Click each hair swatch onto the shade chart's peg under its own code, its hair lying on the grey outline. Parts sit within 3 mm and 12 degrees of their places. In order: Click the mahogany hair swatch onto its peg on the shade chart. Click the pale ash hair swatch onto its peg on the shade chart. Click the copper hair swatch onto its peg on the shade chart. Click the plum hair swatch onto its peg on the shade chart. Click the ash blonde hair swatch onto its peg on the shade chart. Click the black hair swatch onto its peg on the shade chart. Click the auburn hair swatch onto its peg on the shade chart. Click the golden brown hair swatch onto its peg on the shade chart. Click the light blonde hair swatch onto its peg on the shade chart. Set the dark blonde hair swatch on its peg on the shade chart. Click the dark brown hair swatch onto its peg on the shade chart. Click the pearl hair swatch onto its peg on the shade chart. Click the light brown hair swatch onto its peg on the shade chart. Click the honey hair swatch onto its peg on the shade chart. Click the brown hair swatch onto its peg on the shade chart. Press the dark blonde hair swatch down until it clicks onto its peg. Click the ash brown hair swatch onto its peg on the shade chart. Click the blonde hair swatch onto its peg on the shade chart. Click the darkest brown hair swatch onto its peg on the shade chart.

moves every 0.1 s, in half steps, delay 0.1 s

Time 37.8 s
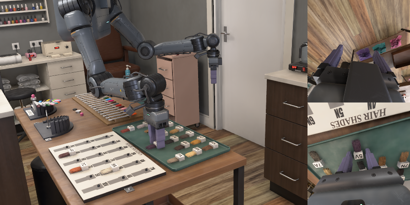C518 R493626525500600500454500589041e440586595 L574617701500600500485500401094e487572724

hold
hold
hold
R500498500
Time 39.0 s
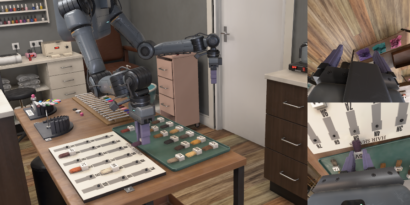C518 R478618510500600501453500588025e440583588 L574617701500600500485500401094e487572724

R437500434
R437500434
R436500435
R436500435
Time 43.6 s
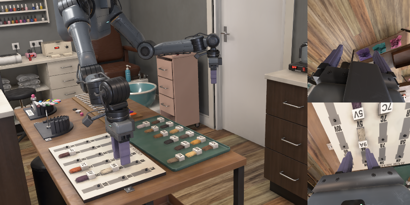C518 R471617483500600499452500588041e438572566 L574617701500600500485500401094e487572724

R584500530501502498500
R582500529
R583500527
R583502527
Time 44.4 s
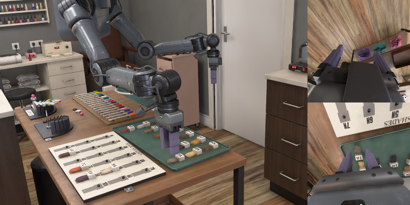C518 R508618496500600500453500588041e453565567 L574617701500600500485500401094e487572724

R517512506
R504508502
hold
R500502500
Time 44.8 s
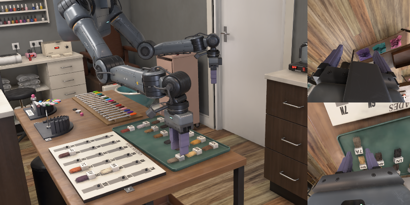C518 R511620497500600500453500588041e454565566 L574617701500600500485500401094e487572724

hold
hold
R498506499
R498516499
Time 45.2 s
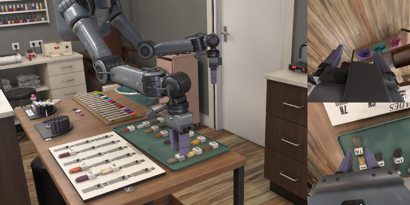C518 R511621497500600500453500588041e454565566 L574617701500600500485500401094e487572724

R499522502
R499524502
R500520500
R501512498
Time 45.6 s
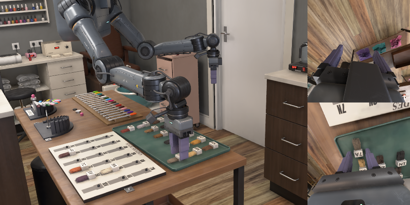C518 R511626497500600500453500588041e453565566 L574617701500600500485500401094e487572724

hold
hold
R500500500500500500460
hold
hold
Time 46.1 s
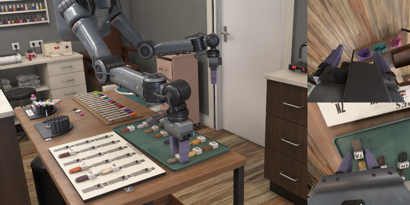C518 R511627497500600500453500588041e453564566 L574617701500600500485500401094e487572724

hold
hold
hold
R500498500
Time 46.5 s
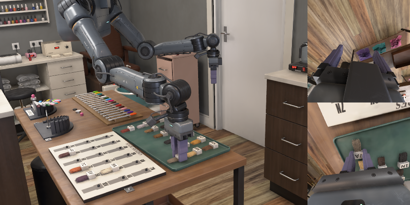C518 R511626497500600500453500588025e453564566 L574617701500600500485500401094e487572724

R499484502
R495470502
R471462499
R445462498
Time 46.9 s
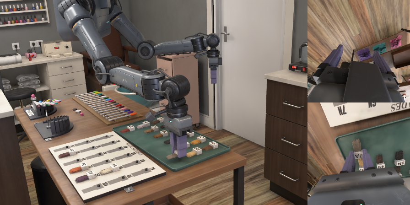C518 R508621497500600500453500588025e452567567 L574617701500600500485500401094e487572724

R427478500
R417492502
R414498503
R413500500
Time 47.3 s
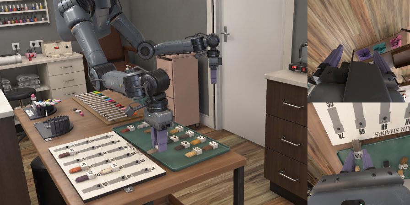C518 R491617497500600500453500588025e445574573 L574617701500600500485500401094e487572724

R414502498
R414500498502498501500
R413500500
R415502501
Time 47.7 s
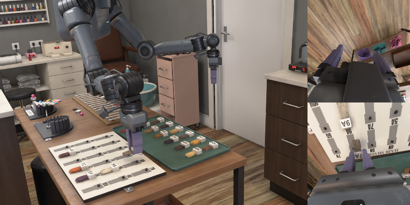C518 R471617497500600500452500588025e439579578 L574617701500600500485500401094e487572724

R415502501
R418504500
R438510499
R461516499
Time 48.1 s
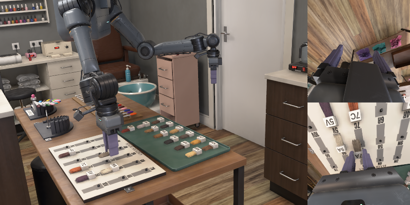C518 R454619497500600500452500588025e434582581 L574617701500600500485500401094e487572724

R483514498
R496510500
hold
R502502501
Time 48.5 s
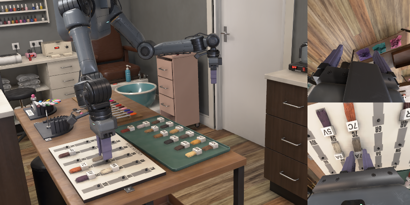C518 R452621497500600500452500588025e433583582 L574617701500600500485500401094e487572724

hold
hold
R500504500
R502510501
R502514501
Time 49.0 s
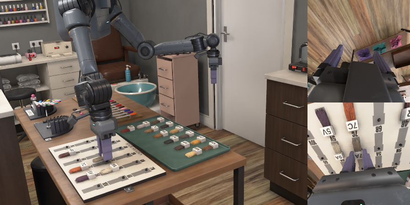C518 R452622497500600500452500588025e432583582 L574617701500600500485500401094e487572724

R500518500498498499500
R501524498
R500528500500500500500
R500528500
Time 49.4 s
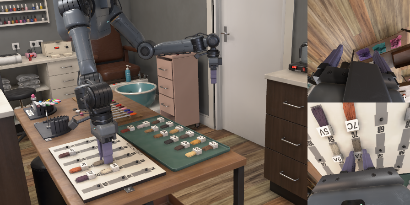C518 R452624497500600500451500587025e431583582 L574617701500600500485500401094e487572724

hold
R500514500
R500500500
R500498500
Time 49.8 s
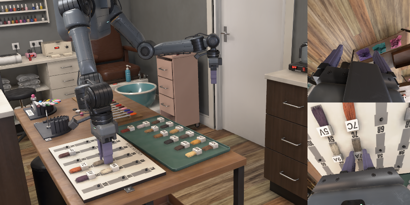C518 R452624497500600500451500587025e431583582 L574618701500600500485500401094e487572724

R500496500
hold
hold
R500496500500500500516
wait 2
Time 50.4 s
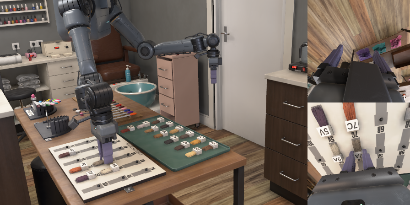C518 R452624497500600500451500587025e431583582 L574617701500600500485500401094e487572724

hold
hold
hold
R502494501
R504478502
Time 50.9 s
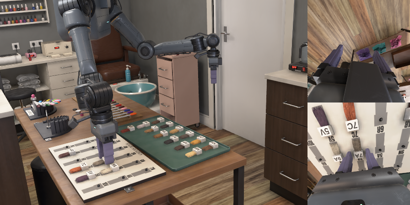C518 R452624497500600500451500587041e432583582 L574617701500600500485500401094e487572724

R519470511500498500500
R542472527500496500500
R564484542500496500500
R577494553500496500500
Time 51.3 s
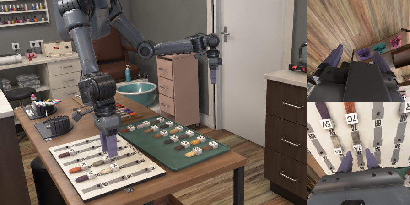C518 R459618501500600500450500586041e436583585 L574617701500600500485500401094e487572724

R584498556501494498500
R586500555501494498500
R585500555500496500500
R584500556500496500500
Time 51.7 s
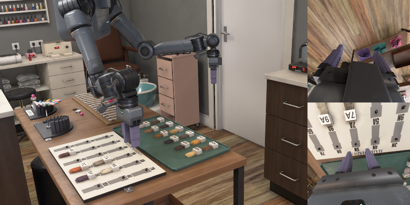C518 R477618514500600500446500584041e441584592 L574617701500600500485500401094e487572724

R584500556500494500500
R584500556
R581500553501496498500
R576502550503494499500
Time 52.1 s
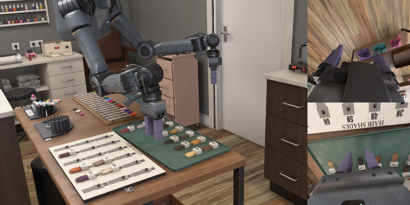C518 R496617526500600499444500583041e445584596 L574617701500600500485500401094e487572724

R562508541
R544512528500498500500
R523512516
R508510506
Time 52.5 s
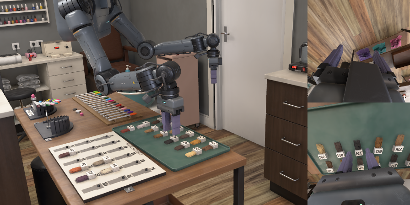C518 R508619534499600500441500581041e447583596 L574617701500600500485500401094e487572724

R502508501
hold
hold
hold
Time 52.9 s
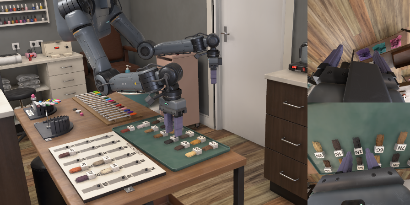C518 R509621534500600500441500581041e447583596 L574617701500600500485500401094e487572724

R498508499
R498516499
R498522499
R500524500
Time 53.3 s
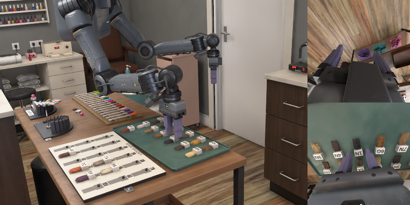C518 R508624534500600500441500581041e446584596 L574617701500600500485500401094e487572724

R500518500
R500510500
R500506500
hold
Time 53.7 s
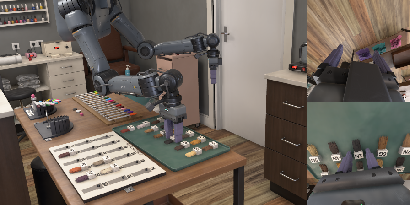C518 R509626534500600500441500581041e445584595 L574617701500600500485500401094e487572724

hold
R500500500500500500460
hold
hold
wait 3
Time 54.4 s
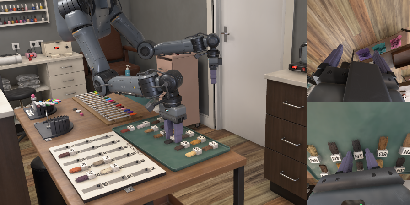C518 R509627534500600500441500581026e445584595 L574617701500600500485500401094e487572724

hold
hold
hold
Re490502497
hold
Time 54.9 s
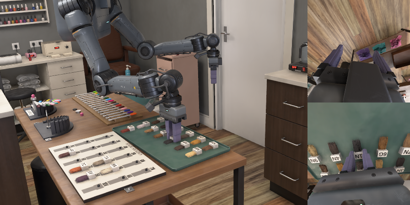C518 R509627534500600500441500581025e444584595 L574617701500600500485500401094e487572724

Re487504496
hold
Re488502492
hold
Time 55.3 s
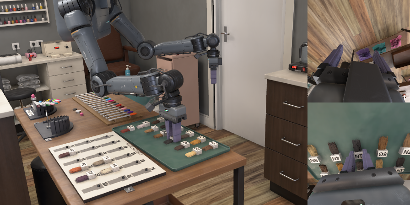C518 R508627534500600500441500581025e442585594 L574617701500600500485500401094e487572724

R500498500e490500488
R500486500
R496470500500502500500
R475462506
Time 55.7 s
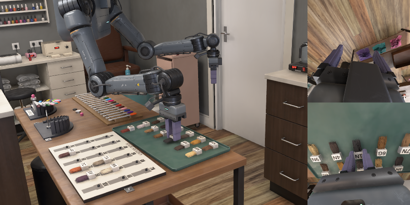C518 R508623534500600500442500581025e441585592 L574617701500600500485500401094e487572724

R448462510500504500500
R423476516500504500500
R408490520500504500500
R403498522502506501500
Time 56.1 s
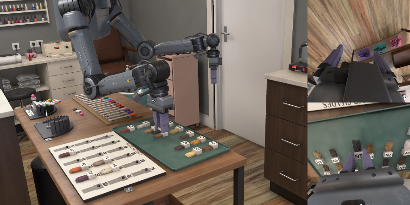C518 R493617538501600499444501583025e430589598 L574617701500600500485500401094e487572724

R403500522
R404502520499504502500
R404502520499506502500
R403502522502506501500
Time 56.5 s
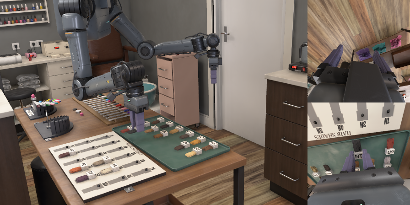C518 R471617542500600500448501585025e416591609 L574617701500600500485500401094e487572724

R405500521502504501500
R410502521500504500500
R418504518499504502500e453494546
R438510514499504502500e460494532
